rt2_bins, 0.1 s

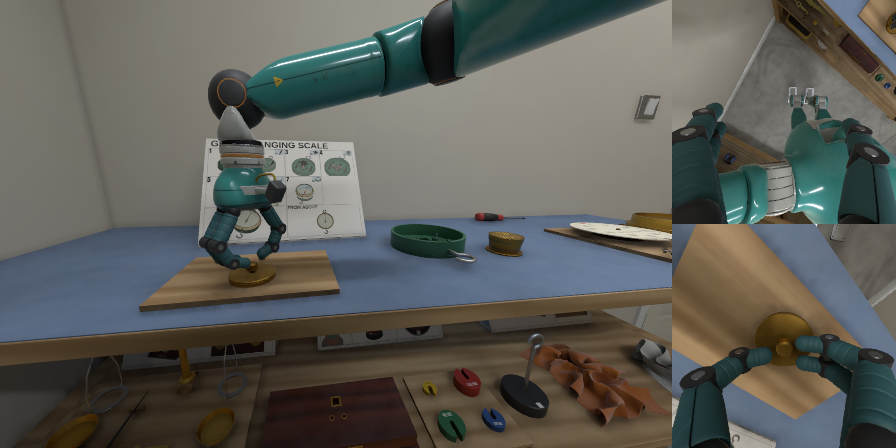R 514 -172 34, 0 0 -100, -26 97 0, 23, tips 0 -20 130, 12 19 130, -12 20 131. L 302 217 398, 0 0 -100, 0 -100 0, 126, tips 0 75 145, 12 -74 147, -12 -74 147. Base. Head -40 13. Camera 172 -60 174, 75 -63 -22, -64 -77 0

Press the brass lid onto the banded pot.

0 128 128 125 128 128 128 209 128 128 128 128 128 128 128 128 128 128 128 128 128 128 128 0 128 128 128 128 128 128 128 128 128 128 128 128 128 128
